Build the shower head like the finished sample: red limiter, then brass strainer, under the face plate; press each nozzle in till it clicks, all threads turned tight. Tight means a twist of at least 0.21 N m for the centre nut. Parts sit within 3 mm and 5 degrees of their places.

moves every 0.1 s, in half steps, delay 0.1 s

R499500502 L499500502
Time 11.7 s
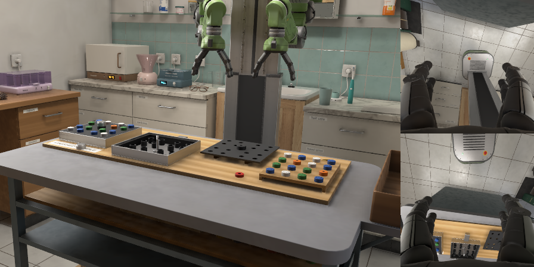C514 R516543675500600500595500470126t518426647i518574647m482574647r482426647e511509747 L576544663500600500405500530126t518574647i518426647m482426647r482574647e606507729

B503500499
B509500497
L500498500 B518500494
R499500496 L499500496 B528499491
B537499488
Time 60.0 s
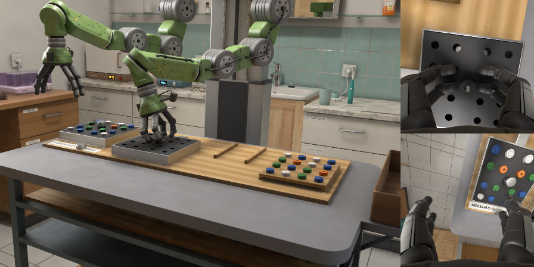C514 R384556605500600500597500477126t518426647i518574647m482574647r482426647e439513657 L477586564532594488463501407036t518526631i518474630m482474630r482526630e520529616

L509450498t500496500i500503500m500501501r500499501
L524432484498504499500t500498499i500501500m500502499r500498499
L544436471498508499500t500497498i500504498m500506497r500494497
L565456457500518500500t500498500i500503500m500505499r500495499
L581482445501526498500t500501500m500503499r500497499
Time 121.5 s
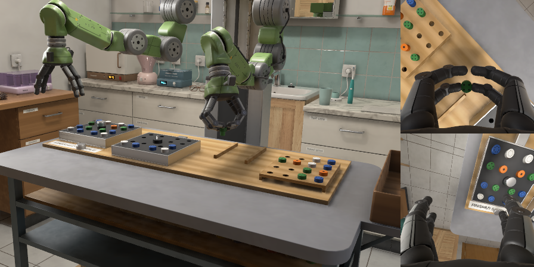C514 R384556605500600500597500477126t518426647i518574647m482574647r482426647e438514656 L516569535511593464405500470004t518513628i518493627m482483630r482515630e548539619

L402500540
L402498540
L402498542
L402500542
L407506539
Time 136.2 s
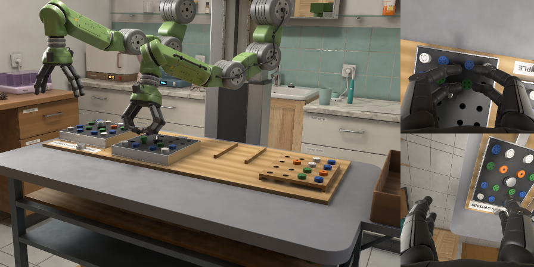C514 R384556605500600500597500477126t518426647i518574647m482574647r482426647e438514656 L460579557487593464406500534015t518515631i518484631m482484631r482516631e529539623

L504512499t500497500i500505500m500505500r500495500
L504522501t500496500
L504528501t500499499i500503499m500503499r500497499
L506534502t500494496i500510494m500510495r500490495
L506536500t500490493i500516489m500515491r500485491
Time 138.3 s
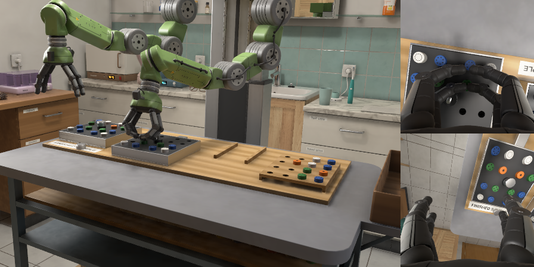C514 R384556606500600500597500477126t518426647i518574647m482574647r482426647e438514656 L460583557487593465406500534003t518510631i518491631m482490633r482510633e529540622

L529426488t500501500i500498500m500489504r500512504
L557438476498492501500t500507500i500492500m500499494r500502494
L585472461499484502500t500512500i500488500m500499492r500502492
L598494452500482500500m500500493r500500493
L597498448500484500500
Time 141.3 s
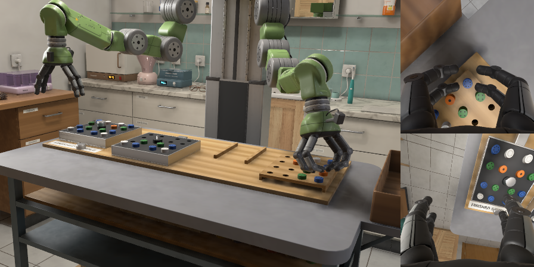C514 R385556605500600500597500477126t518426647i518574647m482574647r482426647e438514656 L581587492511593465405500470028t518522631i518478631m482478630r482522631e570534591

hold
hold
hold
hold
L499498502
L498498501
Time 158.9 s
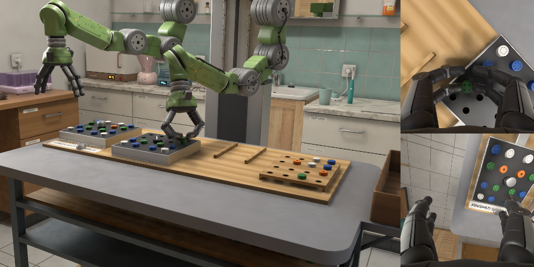C514 R384556605500600500597500477126t518426647i518574647m482574647r482426647e438514656 L493583558511593464405500470018t518518630i518485629m482482630r482518630e543546629

Li500494501m500496501r500505501
Lr500502500
hold
hold
L504484501t500495500i500503500m500503500r500497500
L504470501t500494500i500505500m500505500r500495500
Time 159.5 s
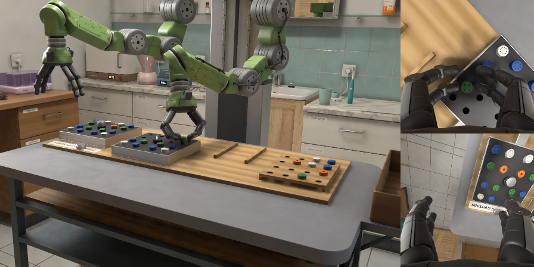C514 R384556605500600500597500477126t518426647i518574647m482574647r482426647e438514656 L493582558511593464405500470025t518520631i518479630m482479631r482521631e543546629

L502476501m500505500r500495500
Lt500497500i500505500m500505500r500495500
Lt500498500i500505500m500505500r500495500
L502500501t500498500i500505500m500505500r500495500
L504510501t500497500i500505500m500505500r500495500
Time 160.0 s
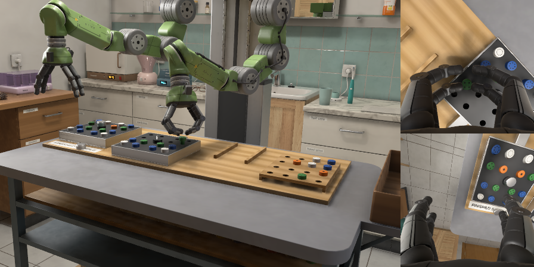C514 R384556605500600500597500477126t518426647i518574647m482574647r482426647e438514656 L493579558511593464405500470012t518514631i518487631m482486631r482514631e542545628

L504520501t500496500m500504500r500496500
L504526501t500496500
L506530502t500497497i500506497m500506497r500494497
L508534500t500492494i500514492m500513493r500488493
L507534498t500489492i500519488m500517490r500483490
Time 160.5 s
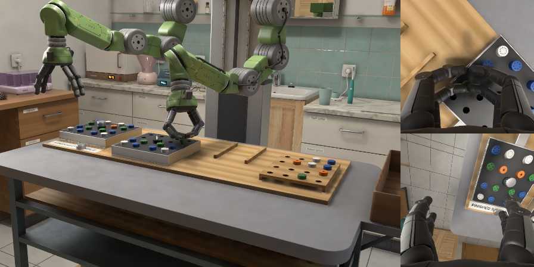C514 R384556606500600500597500477126t518426647i518574647m482574647r482426647e438514656 L493584558510593464405499470000t518508628i518495628m482493626r482506626e543546629

L507532498t500492495i500512492m500513494r500487494
Lt500502503i500494503m500496506r500505506
Lt500503503m500494507r500506507
Li500494503m500493508r500508508
Lm500492509r500509509
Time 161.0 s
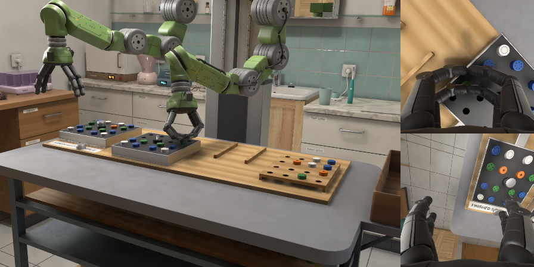C514 R384556606500600500597500477126t518426647i518574647m482574647r482426647e438514656 L493584558510593465405499470003t518510630i518491630m482493625r482505625e543547628

L507528496m500491510r500510510
L508530494m500490511r500512511
Lm500489511r500513511
Lm500489512r500514512
Lm500488512r500515512
Lm500487512r500516512
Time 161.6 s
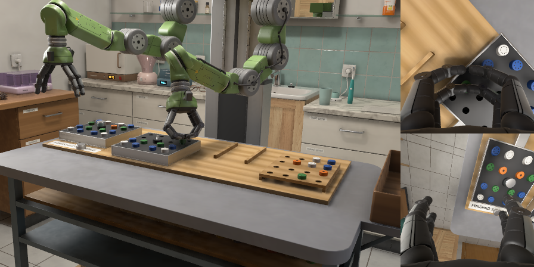C514 R385555606500600500597500477126t518426647i518574647m482574647r482426647e438514656 L493584558509593465405498470004t518510630i518490631m482493627r482506627e543546628

Li500501500m500485512r500517512
L511536493m500484512r500518512
L511538491m500483512r500519512
Lm500483513r500519512
Lm500484511r500518511
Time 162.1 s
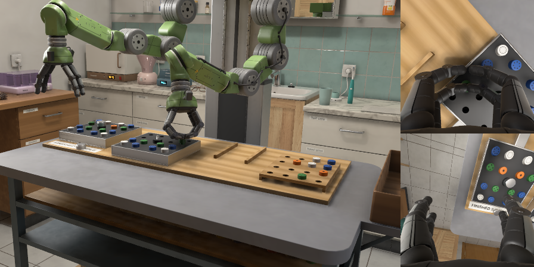C514 R385555606500600500597500477126t518426647i518574647m482574647r482426647e438514656 L493584558509593465405498470003t518510630i518491631m482491630r482509631e543546628

hold
hold
L506510500
L506486502t500502500i500497500m500482510r500519510
L520460496t500508500i500491500m500476506r500525506
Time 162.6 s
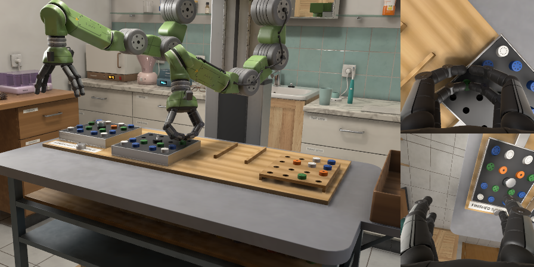C514 R384556605500600500597500477126t518426647i518574647m482574647r482426647e438514656 L493582558510593465405499470004t518510630i518490631m482484637r482518638e542546628

L541442487t500512501i500488500m500480499r500514497
L571452478m500499493r500499492
L597480469t500505500m500507493r500492493
L608498461m500509494r500492495
L607502457m500505497
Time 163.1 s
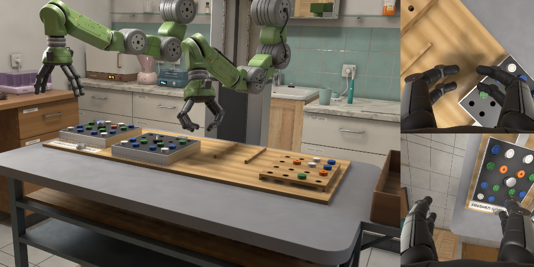C514 R384555606500600500597500477126t518426647i518574647m482574647r482426647e438514656 L512574551510593464405499470028t518522631i518479631m482476632r482524632e551545629

L605502456
L604502458
L604502460
L606500461
L606502461
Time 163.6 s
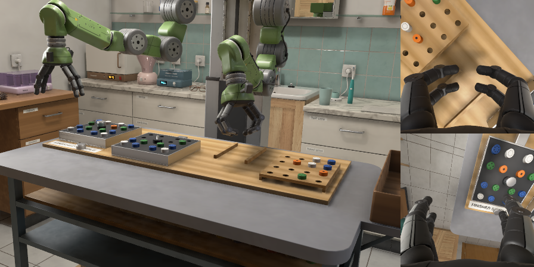C514 R384556605500600500597500477126t518426647i518574647m482574647r482426647e438514656 L540575540510593465405499470028t518522631i518478631m482478631r482522630e559546628

L604502460
L604500460
L602502460
L594508464
L582516470
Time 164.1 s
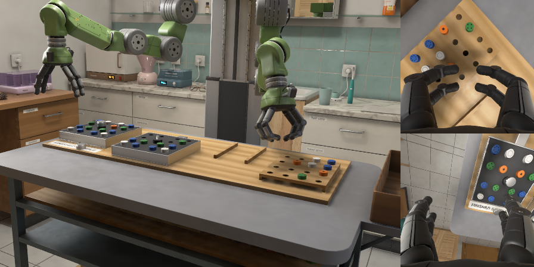C514 R384556605500600500597500477126t518426647i518574647m482574647r482426647e438514656 L566576529510593465405499470028t518522631i518478631m482478631r482522630e565546623

L556534479
L533552489
L514554496
L504548501
L499528504
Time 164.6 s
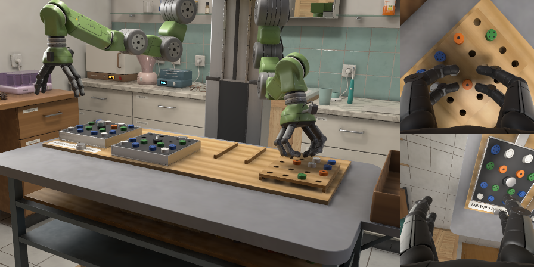C514 R385556605500600500597500477126t518426647i518574647m482574647r482426647e438514656 L575588526511593465405500470028t518522631i518478631m482478631r482522630e568549623

L499510504
hold
hold
hold
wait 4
L499502502t500496500i500505500m500505500r500495500
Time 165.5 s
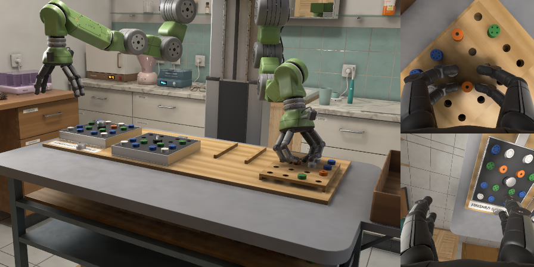C514 R385556605500600500597500477126t518426647i518574647m482574647r482426647e438514656 L575589526511593464405500470028t518522631i518478631m482478631r482522630e568550623

L499506504
Li500505500m500505500r500495500
L499502502t500497500i500504500m500505500r500495500
Lt500497500i500503500m500499500
Lt500497500m500499500r500501500
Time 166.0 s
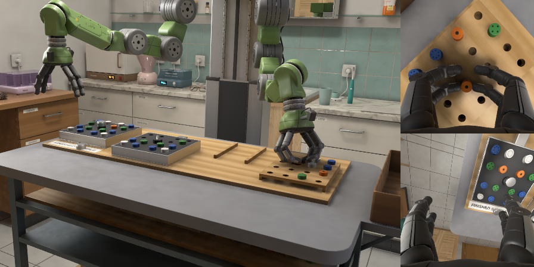C514 R385556605500600500597500477126t518426647i518574647m482574647r482426647e438514656 L574590526511593464405500470016t518517631i518485631m482481631r482516631e567550624

Lt500501499i500501499m500502499r500498499
L499498502t500499498i500504498m500506498r500495498
L501478502t500497498i500507497m500509497r500492497
L499450502t500496498i500507497m500509496r500492496
L489422507t500498499
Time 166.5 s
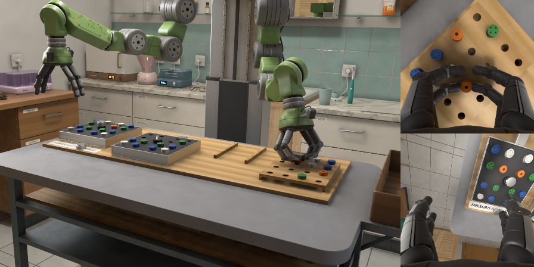C514 R385556605500600500597500477126t518426647i518574647m482574647r482426647e438514656 L574585526511593464405500470007t518514629i518491628m482483630r482515630e567548623

L475408513i500502499
L449422524500508500500
L423448533500514500500
L407474539500516500500
L402490542502518501500
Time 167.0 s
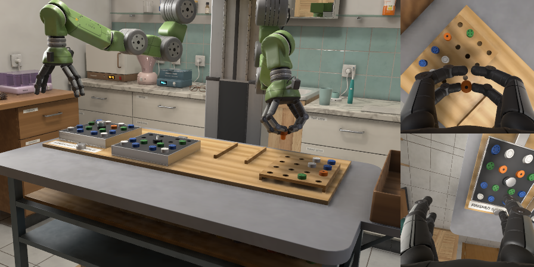C514 R384556605500600500597500477126t518426647i518574647m482574647r482426647e438514656 L559569532508592463403500477004t518513628i518493627m482483630r482515630e564544625

L399498543502518501500
L400500541500516500500
L402500542500516500500
L401500543501518502500
L401498543501518502500
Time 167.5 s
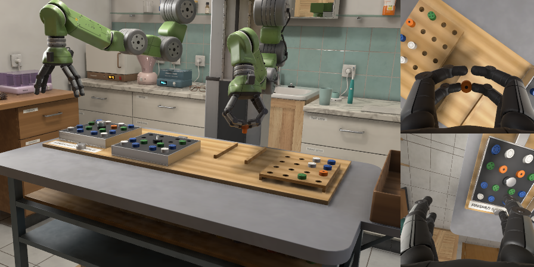C514 R384556605500600500597500477126t518426647i518574647m482574647r482426647e438514656 L532569543503593462400500493004t518513628i518493627m482483630r482515630e558544630

L399498543501516502500
L402500542499516502500
L402500542500516500500
L402500542502518501500
L402498542501518502500
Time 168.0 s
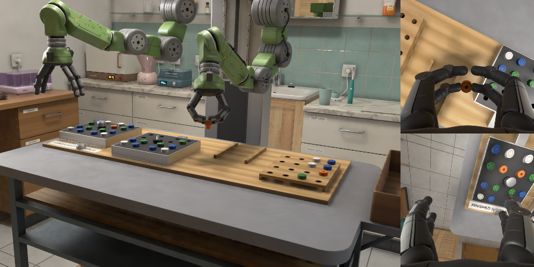C514 R384556605500600500597500477126t518426647i518574647m482574647r482426647e438514656 L507569553498593462400501506004t518513628i518493627m482483630r482515630e553544631

L404500542501520502500
L409506539499520502500
L426528532499514502500
L444548525
L471556514
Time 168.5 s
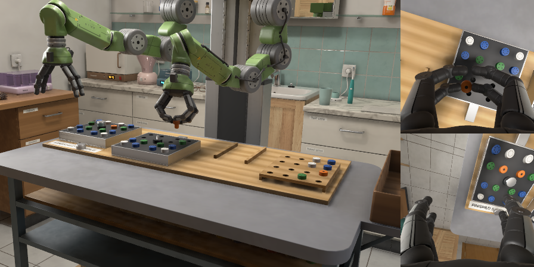C514 R384556605500600500597500477126t518426647i518574647m482574647r482426647e438514656 L484573562493593463402500521004t518513628i518493627m482483630r482515630e544543630

L490550505
L502530501
hold
hold
hold
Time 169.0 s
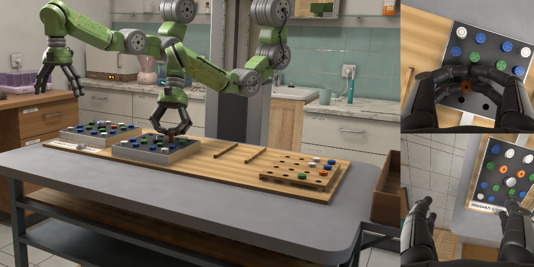C514 R384556605500600500597500477126t518426647i518574647m482574647r482426647e438514656 L481581563492593463402500521004t518513628i518493627m482483630r482515630e544547631

L502498501500502500500
hold
L502502501
L502506501
L502508501
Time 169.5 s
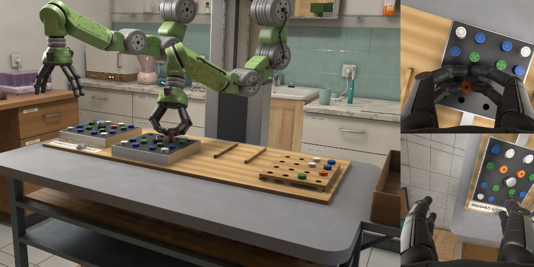C514 R384556605500600500597500477126t518426647i518574647m482574647r482426647e438514656 L481582563492593464402500521004t518513628i518493627m482483630r482515630e544547631

L502506501
L502504501t500501500i500499500m500507497r500494497
L502502501t500504501i500493502m500503499r500499499
L502502501t500507502i500488503m500498500r500504500
Lt500507502i500487503m500496501r500506501
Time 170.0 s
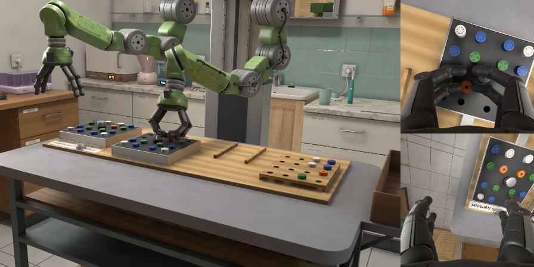C514 R384556605500600500597500477126t518426647i518574647m482574647r482426647e438514656 L481583563492593463402500522010t518516629i518489628m482483630r482516630e544548632

Lm500495501r500506501
Lr500504501
Lm500499500r500501500
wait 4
L504498501
hold
hold
hold
